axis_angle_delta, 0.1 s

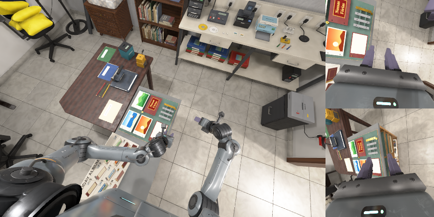R 501 -127 324, 38 41 -83, 1 -90 -44, 44. L 347 29 321, 53 -14 -84, -4 -99 14, 32. Base. Camera 212 20 1104, 34 13 -93, 35 -94 0

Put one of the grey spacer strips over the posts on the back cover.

right position: 0.0 0.0 0.0
left position: 0.0 0.0 0.0; rotation: -0.85 0.47 -0.24 0.1
base: 0.2 -0.3 0.5
